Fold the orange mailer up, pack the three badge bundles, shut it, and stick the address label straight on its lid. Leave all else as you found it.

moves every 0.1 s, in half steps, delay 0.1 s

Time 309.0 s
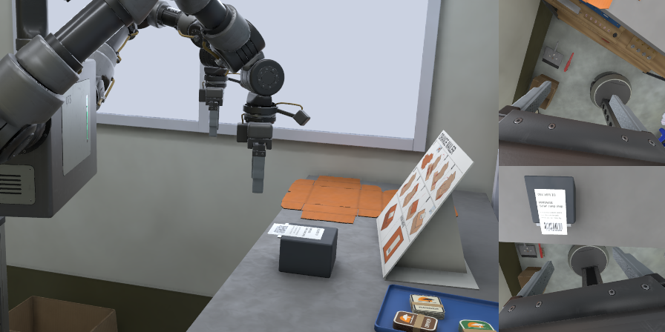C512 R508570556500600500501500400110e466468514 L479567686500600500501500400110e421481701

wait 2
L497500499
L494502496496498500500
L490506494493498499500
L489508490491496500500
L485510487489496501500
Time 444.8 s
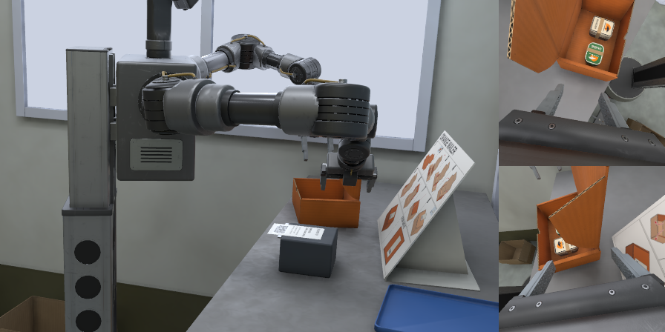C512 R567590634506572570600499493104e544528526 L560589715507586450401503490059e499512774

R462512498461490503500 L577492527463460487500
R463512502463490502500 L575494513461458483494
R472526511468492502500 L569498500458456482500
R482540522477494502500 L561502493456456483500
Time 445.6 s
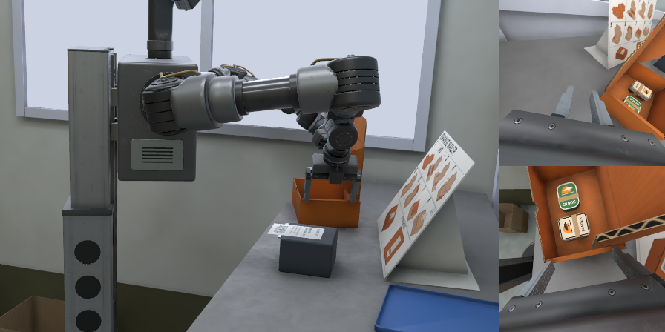C512 R558600638500591542600500501107e552518550 L585588718557545432423500436031e486540785

R498516501e503504505
R498520501
hold
hold
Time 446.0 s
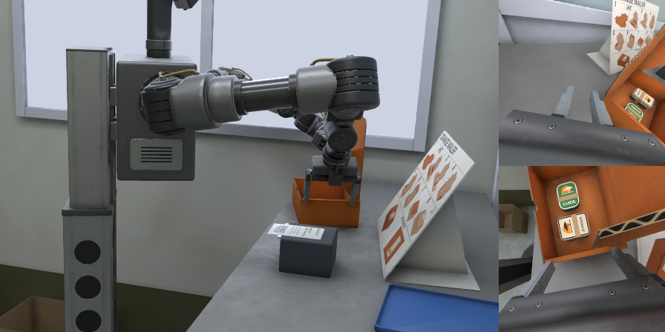C512 R558600638500590543600500501107e552518550 L585588718559544432424500435031e486540785

hold
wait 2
L504502498
hold
hold
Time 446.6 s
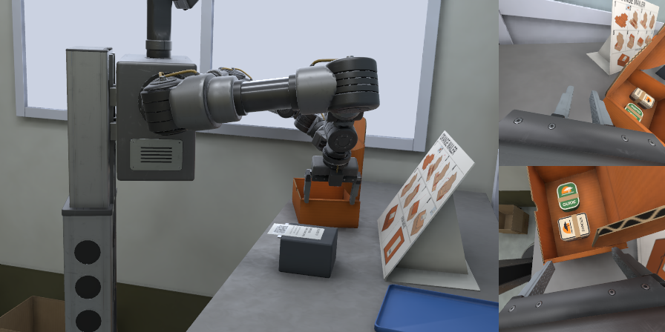C512 R558600638500590544600500501107e552518549 L585588717559544432424500435031e486540785

hold
L509512476500502500503
L510522455500502500518e528504484
L491520458e514504493
L466508481500500500520
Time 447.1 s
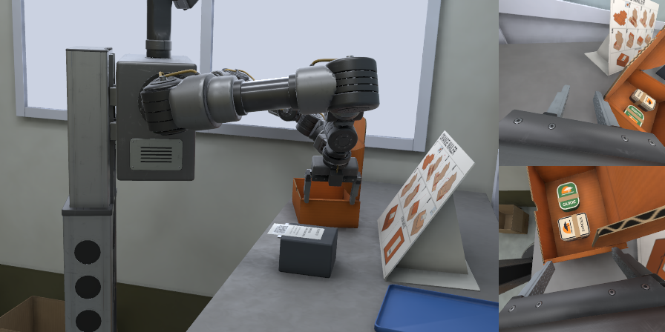C512 R558600638500590544600500501107e552518549 L586591711558544431424500435048e489541783

L450500484500506500500
L451496477500512500505
L468494471500522500500
L485494467500532500500
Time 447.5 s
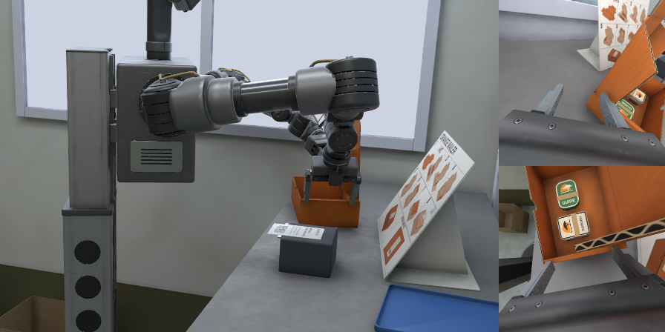C512 R558600638499590543600500502107e552518549 L577591708555544429420500439067e485541786

R499520503498504501503 L497494466501538502500
L501494464499540503500
L501492464498540501500
R497518504497502499500 L500494462498540501497
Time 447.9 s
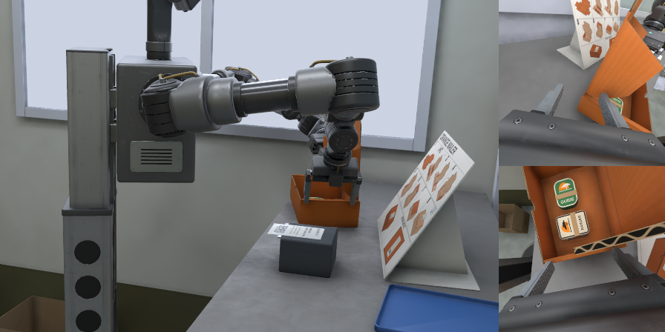C512 R558601637499590544600500502108e552518549 L576589700532544416406500465067e494539780

L500496462500538500500
L501494460500538500486e562480453
L504494458500536500500e564478448
L508494456500532500475
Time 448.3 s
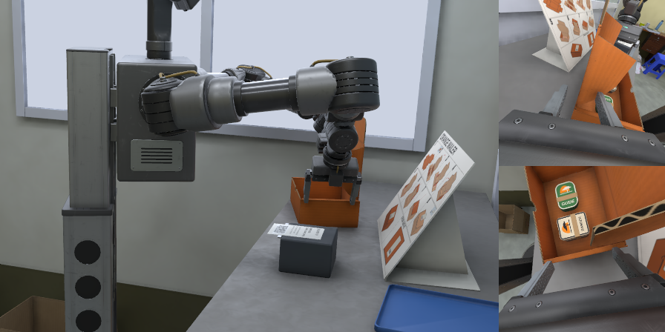C512 R558601638499590543600501501109e552518549 L576588693508544411400500491053e506535771

L511500462500520500500
L513500472500508500468
R498518501 L509502482
L509500491
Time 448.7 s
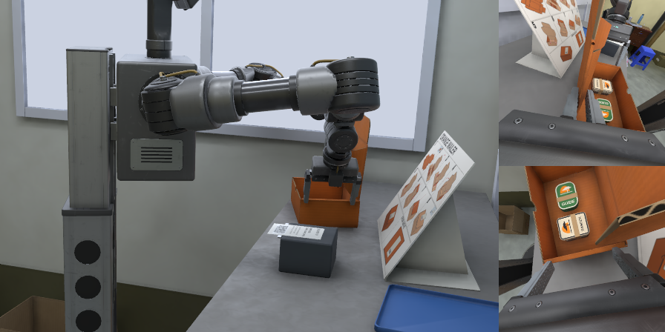C512 R558601638499590544600501501109e552518549 L577588687500544410400500500008e512535765

hold
hold
hold
L505502496
hold
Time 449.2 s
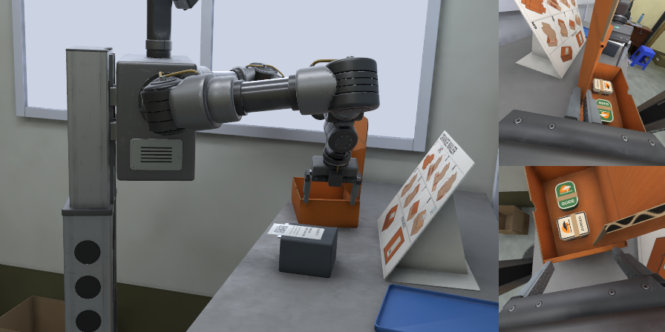C512 R558601638499590543600501500109e552518549 L577587687500544410400500501007e513535765

hold
L502502499498498501518
L501502502498498501540
L498502510500496500500
L496500520500494500540
L495500536500488500540
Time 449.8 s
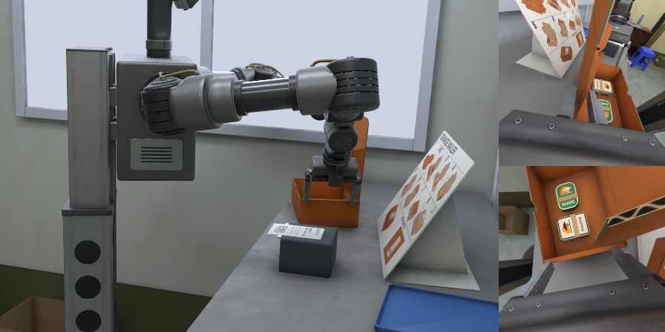C512 R558601638499590544600501500109e552518549 L577588687500544410400500500028e512535766

L497502550500484500540
L501502564500478500533
L506500568500478500500
L508492567500484500500
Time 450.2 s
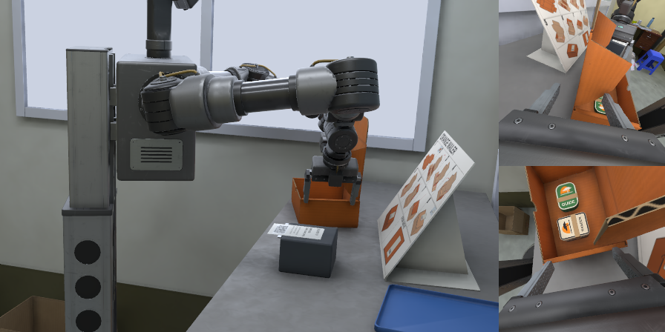C512 R558601638499590544600501500109e552518549 L576587698512544411401500487090e502536775

L504476556
L503440534502498499500
L502406514504498500500
L503386501507498501500e487432506
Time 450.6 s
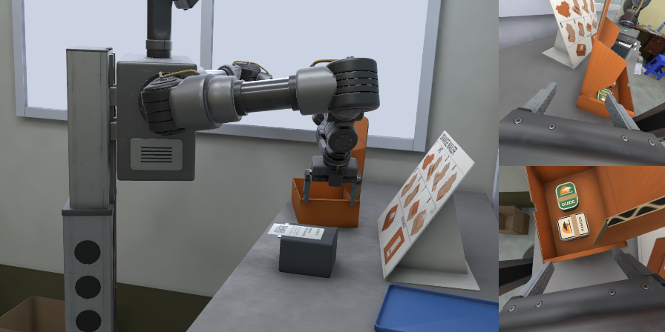C512 R558601638499590544600501500109e552518549 L577582708516544412402500482090e499533777

L503382501507498501500e487428502
L504382500507496501500e488426497
L505384497509496500500e491428491
L508388485514494502500e499418479
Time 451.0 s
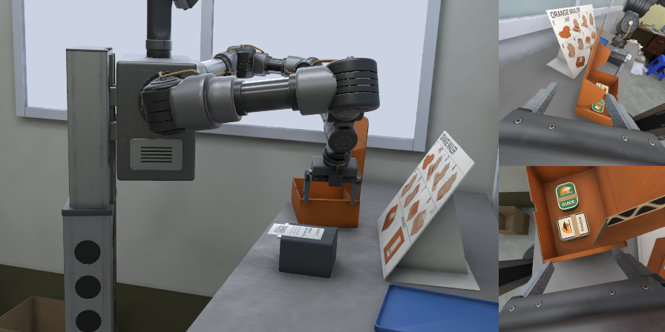C512 R558601638499590544600501500109e552518549 L577555708519549415402501479090e495515777

L513394472521490503500
L520418449537484507500
L528440429548478508500
L532472414558474510500
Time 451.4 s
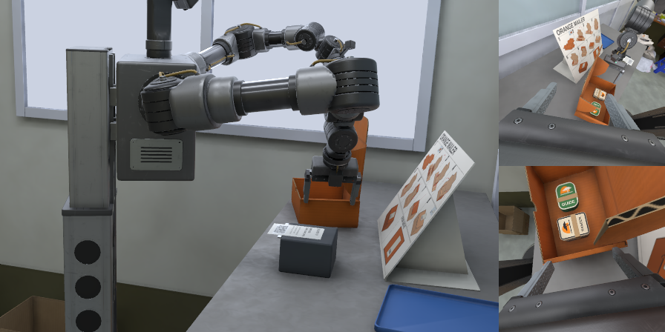C512 R558601638499590544600501500109e552518549 L579536701524565428404503471090e499495766

L532496409559472512500
L530506415556474511500
L527510423552476511500
L524508433547478511500
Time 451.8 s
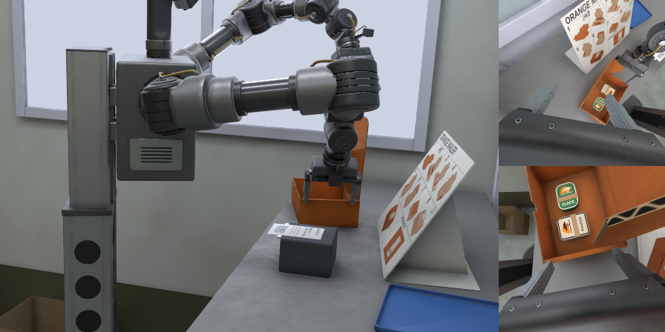C512 R558601638499590544600501500109e552518549 L585534683528588463411510456090e510477735

L521508441542480513500
L518506449537482513500
L515506453533484513500
L510504471521490508500
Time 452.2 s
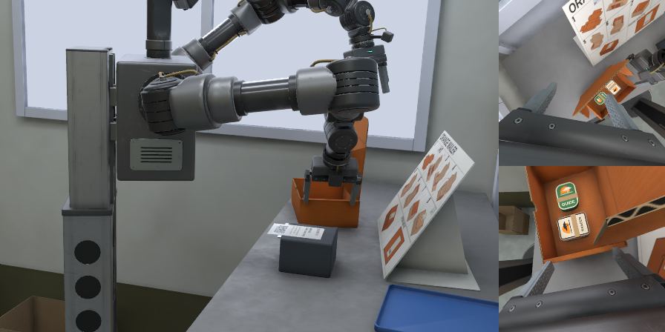C512 R558601638499590544600501500109e552518549 L588534672523597493416516448090e515474700

L506502488
hold
hold
hold
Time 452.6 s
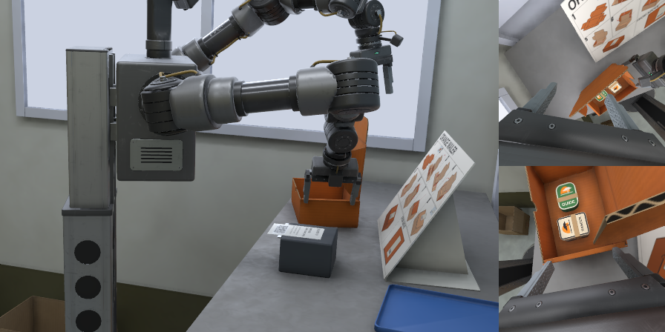C512 R558601638499590544600501500109e552518549 L589534669521598500417518447090e515475693

hold
L506522499501498506500
L510542502501498511500e517524479
L512550503500498513500
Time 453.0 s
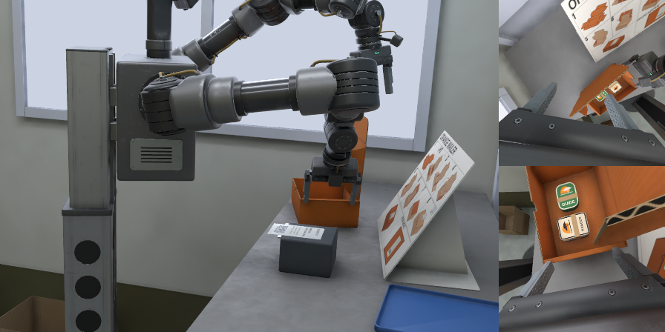C512 R558601638499590544600500500109e552518549 L589535669520598500417517447090e516475693

L512544501499498512500
L507534501499498512500
L503526501500500509500
L498516501501500506500
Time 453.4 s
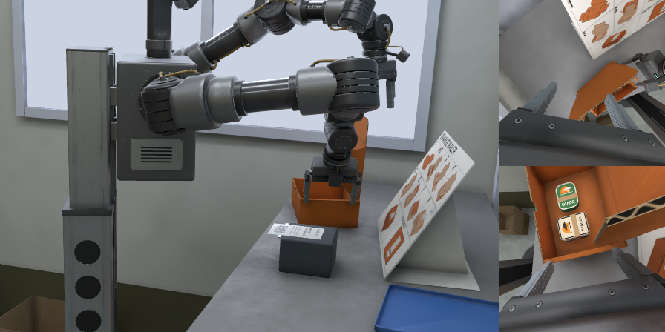C512 R558601638499590544600501500109e552518549 L591544669511599500417510445090e520482688

L492512502
L490512502
L490516502
L492520502
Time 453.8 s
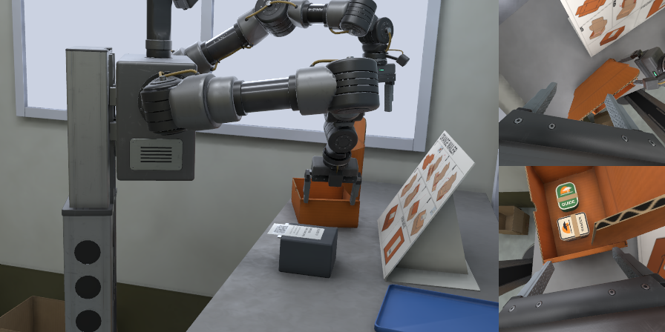C512 R558601638499590544600500500109e552518549 L589546669508600500417507445090e520482689

L492522502
L492526502
L492528502
L492530502
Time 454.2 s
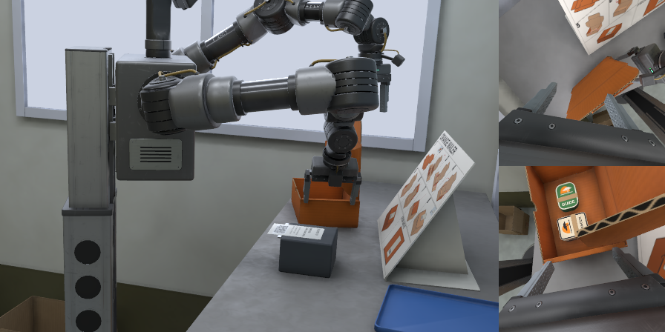C512 R558601638499590544600500500109e552518549 L586546669507600499417506445090e520480692

L489530501
L483532501
L479534501
L477542502
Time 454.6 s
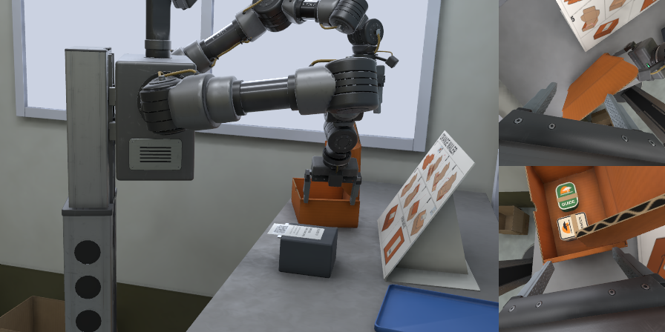C512 R558601638499590544600500500109e552518549 L581547669506600499417505445090e519479697

L474544501
L476546500
L480548501
L489552501
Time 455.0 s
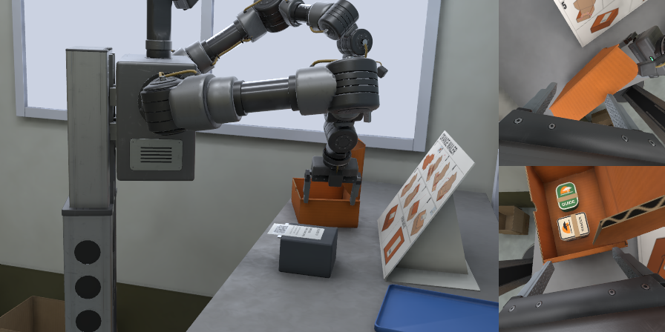C512 R558601638499590544600500500109e552518549 L574556669508600500417506445090e520480708

L496550502
L501534502
L503516501
hold
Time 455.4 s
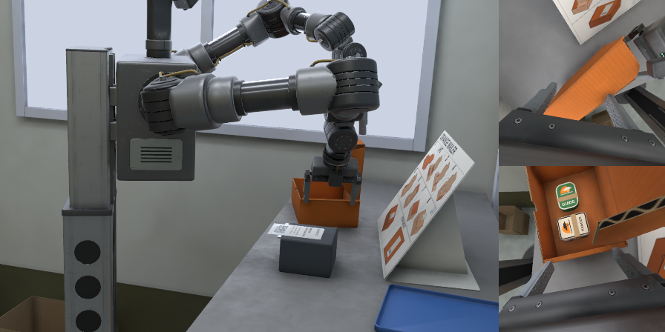C512 R558601638499590544600501501109e552518549 L573563669508600500417507445090e522483711

hold
hold
L486520504499500498483
L469534504
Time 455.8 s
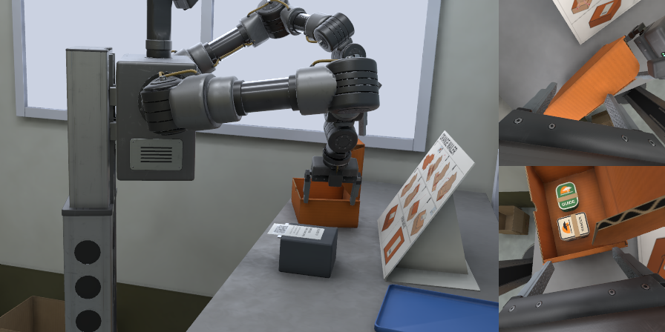C512 R558601638499590544600501500109e552518549 L573563669508600500417507445090e522483711

L458540505501500497500e498506534
L457536503502500495500e496502529
L456536501501500493500
L459538502500500491500
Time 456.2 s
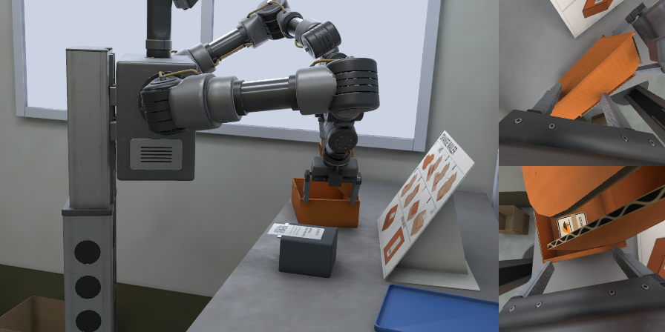C512 R558601638499590544600500501109e552518549 L564570669511599500417509445073e521485717

L461542503499500489500
L463546502501500488503
L468550502500500487500
L474550501501500484507
